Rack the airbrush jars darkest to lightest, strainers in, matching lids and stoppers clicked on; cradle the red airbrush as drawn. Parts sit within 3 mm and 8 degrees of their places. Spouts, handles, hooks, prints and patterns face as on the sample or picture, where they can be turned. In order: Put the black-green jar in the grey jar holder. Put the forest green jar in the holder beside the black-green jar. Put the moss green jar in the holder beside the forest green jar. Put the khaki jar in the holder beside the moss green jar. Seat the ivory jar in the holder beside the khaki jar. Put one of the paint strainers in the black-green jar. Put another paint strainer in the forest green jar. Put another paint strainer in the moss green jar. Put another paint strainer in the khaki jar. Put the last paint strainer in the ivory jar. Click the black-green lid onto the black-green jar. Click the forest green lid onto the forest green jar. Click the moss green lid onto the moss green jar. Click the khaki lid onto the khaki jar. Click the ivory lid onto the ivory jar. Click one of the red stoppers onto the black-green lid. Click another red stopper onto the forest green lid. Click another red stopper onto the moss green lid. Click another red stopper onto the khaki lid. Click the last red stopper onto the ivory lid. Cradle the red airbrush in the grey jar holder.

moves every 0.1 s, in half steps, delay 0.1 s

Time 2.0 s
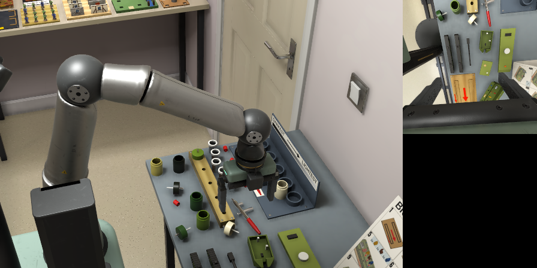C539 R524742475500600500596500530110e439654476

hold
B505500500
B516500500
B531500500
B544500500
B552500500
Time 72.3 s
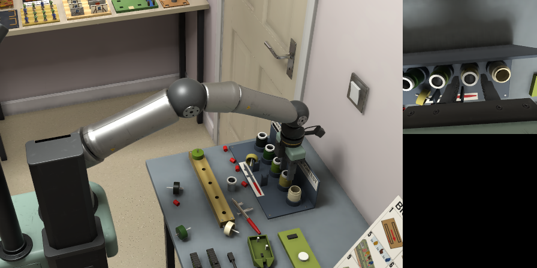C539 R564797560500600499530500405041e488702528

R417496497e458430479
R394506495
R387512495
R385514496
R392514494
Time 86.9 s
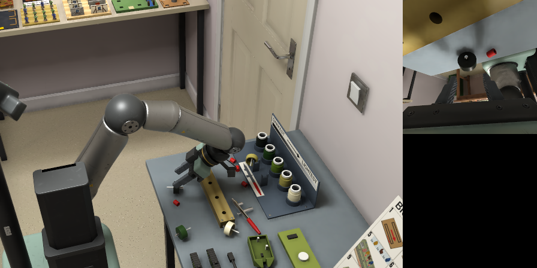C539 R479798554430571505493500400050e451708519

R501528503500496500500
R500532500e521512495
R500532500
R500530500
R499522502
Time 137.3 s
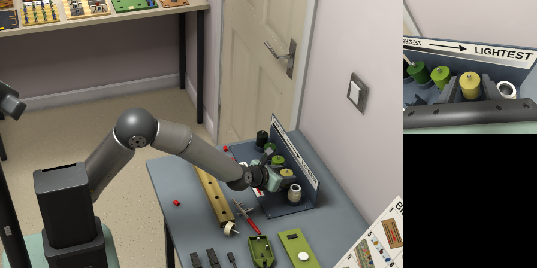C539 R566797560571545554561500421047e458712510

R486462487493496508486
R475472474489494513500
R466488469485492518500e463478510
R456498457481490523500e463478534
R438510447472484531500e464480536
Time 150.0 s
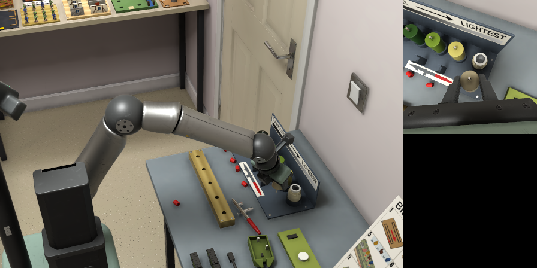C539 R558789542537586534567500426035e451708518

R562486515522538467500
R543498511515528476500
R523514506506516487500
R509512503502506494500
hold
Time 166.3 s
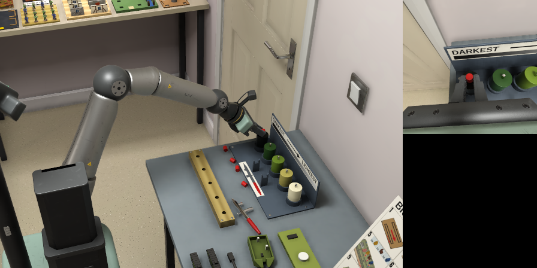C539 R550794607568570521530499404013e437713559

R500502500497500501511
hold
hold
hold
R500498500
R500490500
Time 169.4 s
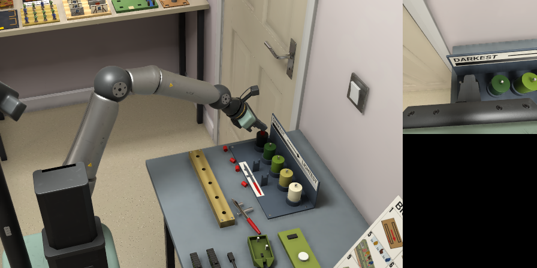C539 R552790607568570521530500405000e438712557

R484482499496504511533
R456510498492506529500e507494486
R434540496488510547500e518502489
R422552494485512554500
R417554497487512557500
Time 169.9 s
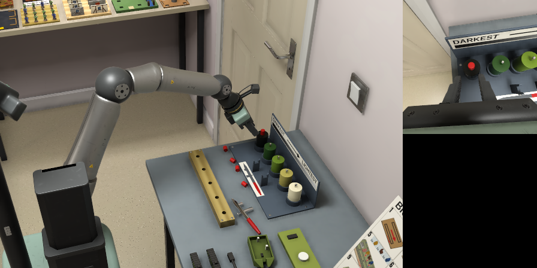C539 R541793606548587512524500403033e439711555

R417554497488514559500
R421550496491514556500
R437538497494510542500
R458524498497506528500
R478514501499502516500
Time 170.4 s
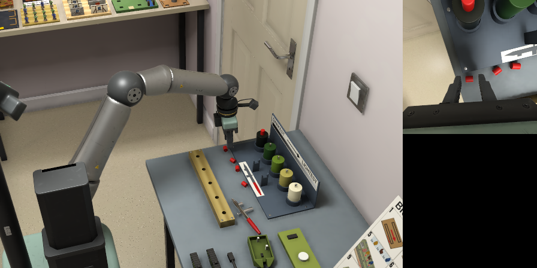C539 R521805605505600500513500401033e447717558

hold
hold
hold
R500506500
R500512500
R500520500
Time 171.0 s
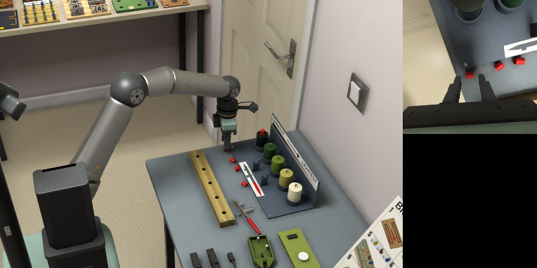C539 R519807605500600500512500401033e448718558

R500526500
R500522500
R500514500
R500508500
hold
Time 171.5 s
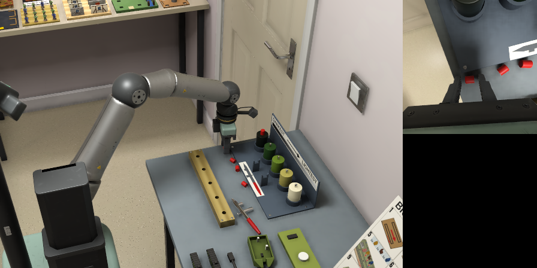C539 R519812605500600500512500401033e449719560

hold
R500500500500500500478
hold
hold
hold
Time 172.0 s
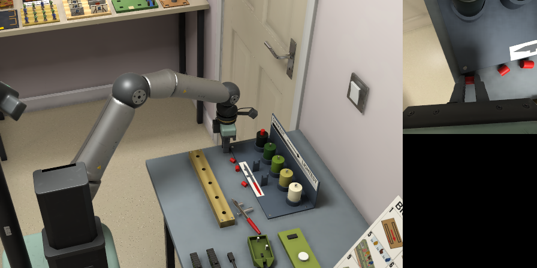C539 R519813605500600500512500401016e449719560

hold
R500500500500500500494
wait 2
R495486490500512500500
R488476479500526500500
R485484471500532500500
R484502473500532500500
R489514482500522500500
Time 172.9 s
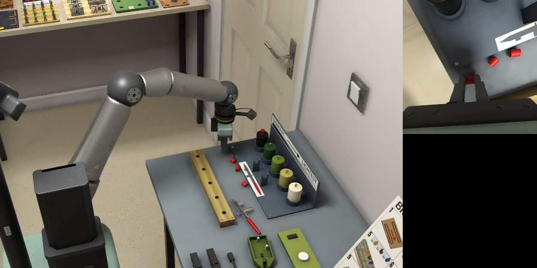C539 R517809601500600500496500400017e446716557

R496518492
R501514498
hold
R500502500500502500500
hold
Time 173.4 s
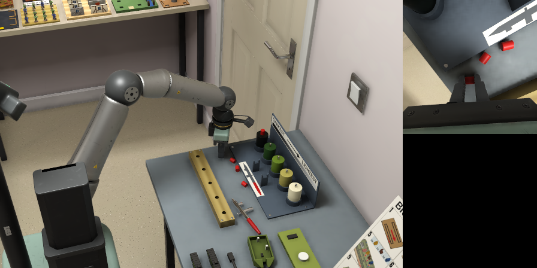C539 R516812599500600500487500401017e445716557

R500500500
R500500500500500500512
hold
hold
hold
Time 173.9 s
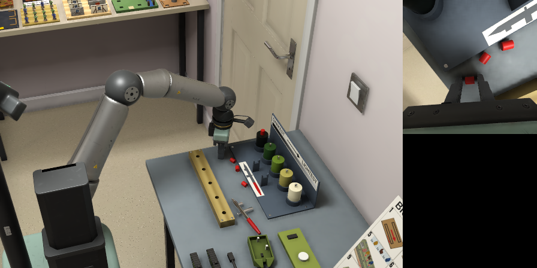C539 R516813599500600500486500401029e445716557

R500498500
R500488500
R500476500499496502500
R499470502500486506500
R499472504500476513500
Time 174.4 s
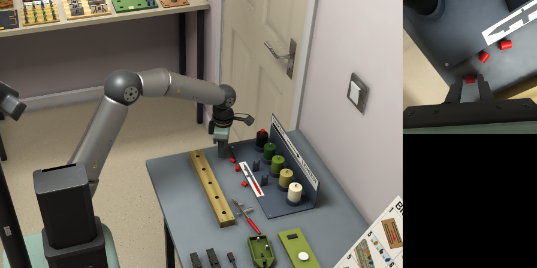C539 R516810599499600500487500401029e445715557

R496484505500464519500
R494496504498454523500
R495500502497450527500
R495502502493448525500
R496502501491448525500
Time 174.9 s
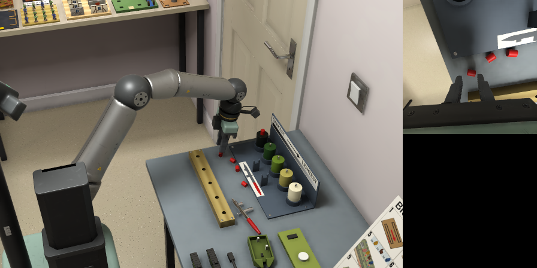C539 R515806600482598495523500403029e452720557

R496500501490450524500
R499500497486450523500
R499498497485450520500
R501498498483450518500
R503498499480450516500
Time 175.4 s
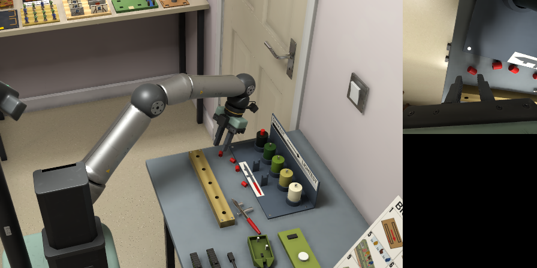C539 R514806600469591472567500426029e461732564

R503500499478450516500
R503498499478450514500
R505496498477450511500
R507498498477452507500
R506498500482464504500
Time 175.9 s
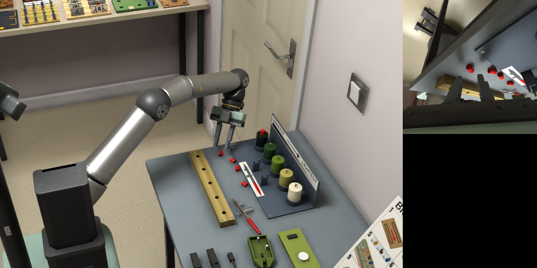C539 R515805599478578441594500466029e462742574

R504498499489476502500
R503500499494488500500
R500500500498496499500
hold
hold
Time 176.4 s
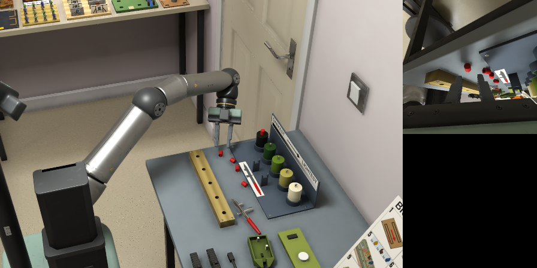C539 R516805599490571430599500486029e459744578

R496508499
R494516498
R496522501
R497524501
R500520500
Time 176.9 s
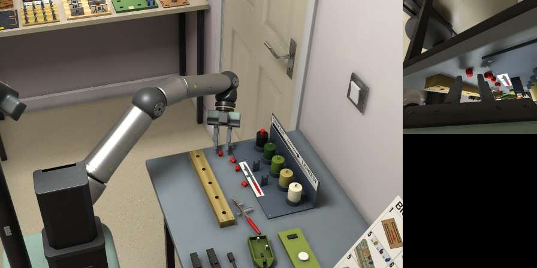C539 R515808599490571430599500486029e459744578

R500512500
R500506500
hold
R500500500500500500478
hold
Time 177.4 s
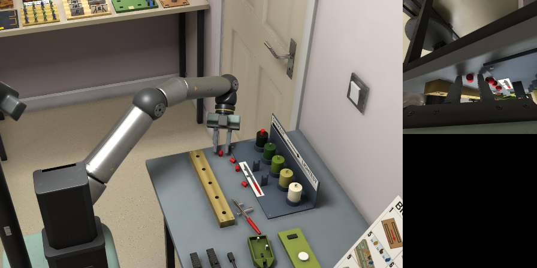C539 R515811599490571430599500486029e460744578

hold
hold
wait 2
R504486499506504500500
R509472499513510498500
R518472496525520494500
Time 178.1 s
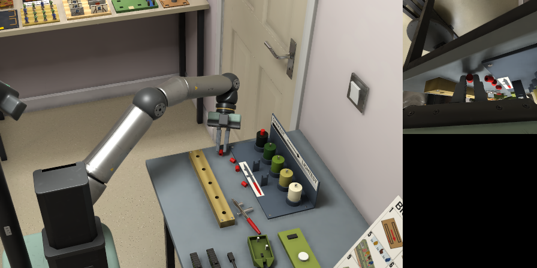C539 R516809599489573432599500484013e460744578

R527480495539530490500
R534484495545534486500
R535484497544534482500
R537482496543532479500e498444434
R540480495544532477500
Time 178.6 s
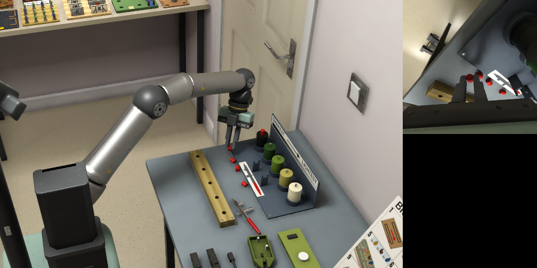C539 R523804598484592464591499459013e462733565

R540480495541534474500
R540478495539534473500
R542476494536534470500
R545476492535534466500
R545476492532532462500
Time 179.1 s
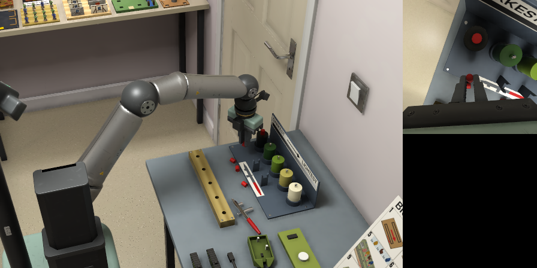C539 R536797596508599507570499429013e457718549

R546474489530532462500
R546474489526532460500
R547472487524534460500
R546470489521534457500
R545474486517532457500
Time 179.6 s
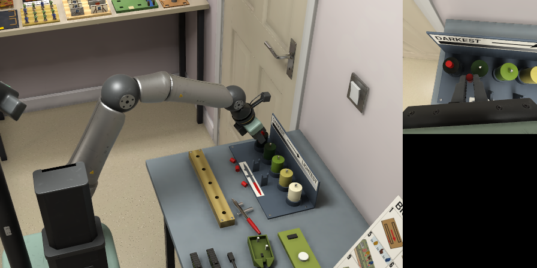C539 R549790593548585523544500410013e445709542

R531492490513522469500
R519508494507512481500
hold
hold
hold
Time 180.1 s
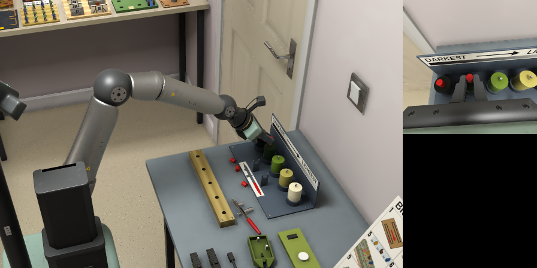C539 R555789591567571521530499405013e440708547

R500502500
R500502500
R500506500
R500512500
R500516500
R500518500
R500518500
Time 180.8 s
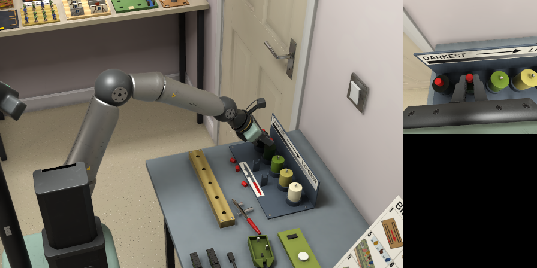C539 R555791591567571521530499405013e440709548

R500516500
R500510500
R498510499
hold
hold
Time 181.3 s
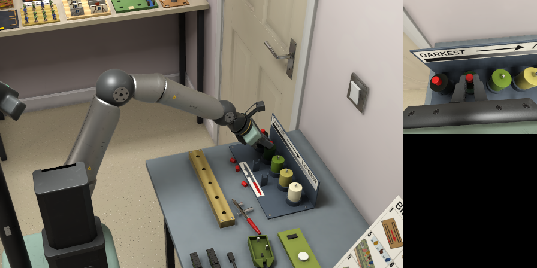C539 R555794591568570521530499405013e441709549

R500514500499502504500
R500518500
R498524499
R498532499498500506500
R498538499497500509500
